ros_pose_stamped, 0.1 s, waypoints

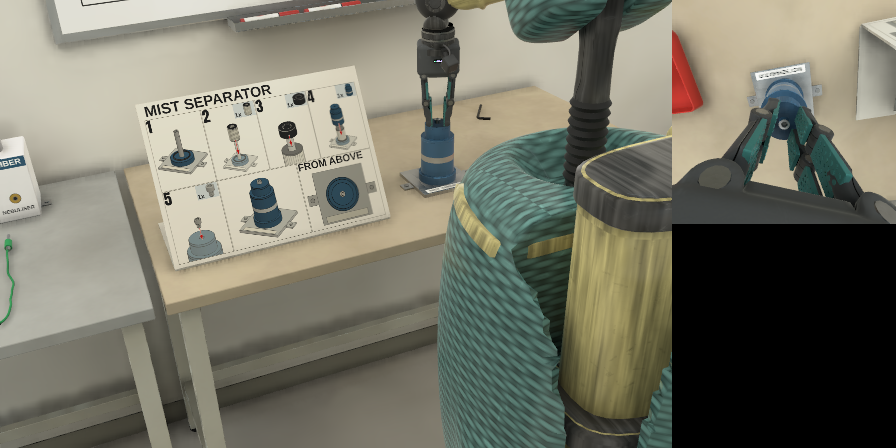R 676 -137 151, 1 0 -100, 44 90 0, 22. Base. Camera -585 515 700, 83 -27 -49, -35 -94 -6
pose: {position: {x: 0.6760, y: -0.1367, z: 0.1508}, orientation: {x: 0.225, y: 0.974, z: -0.001, w: 0.004}}
gripper: {position: 0.0220}
base: {forward: 0.0000, left: 0.0000, turn_left: 0.000}

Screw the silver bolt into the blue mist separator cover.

pose: {position: {x: 0.6759, y: -0.1357, z: 0.1505}, orientation: {x: -0.113, y: 0.994, z: -0.001, w: 0.005}}
